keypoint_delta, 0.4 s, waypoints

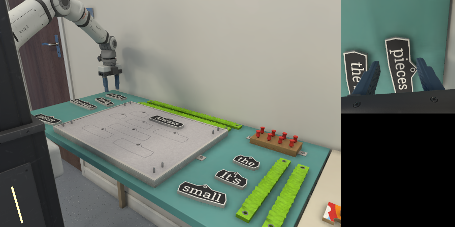R -303 337 1233, 0 100 0, 65 0 76, 56. Base. Camera 1183, 0 36 93, 100 0 0

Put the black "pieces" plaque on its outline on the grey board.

R499533502499500502499499502 B500500500
